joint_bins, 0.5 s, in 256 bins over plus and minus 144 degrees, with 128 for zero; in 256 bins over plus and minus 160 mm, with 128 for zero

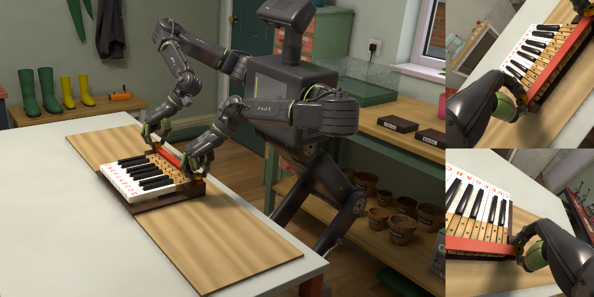R joints 120 36 -121 128 66 -80 117, 435 -133 80, 1 -1 -100, 92 -39 1, 17, tips 5 31 122, 24 61 125, 6 65 125, -10 43 56, -22 42 51. L joints 111 46 -110 126 66 -60 65, 438 132 81, -1 1 -100, -92 39 1, 20, tips 15 -30 124, 24 -64 125, 6 -66 125, -10 -41 57, -22 -41 51. Torso joints 349. Base. Camera 1068 1143 675, -53 -75 -40, -83 56 4

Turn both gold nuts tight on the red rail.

128 128 128 128 128 128 128 47 112 102 138 131 141 133 129 142 134 128 128 128 128 128 128 128 128 128 128 128 128 128 56 126 149 135 130 118 131 128 117 131 128 128 127 128 128 128 128 128 128 128
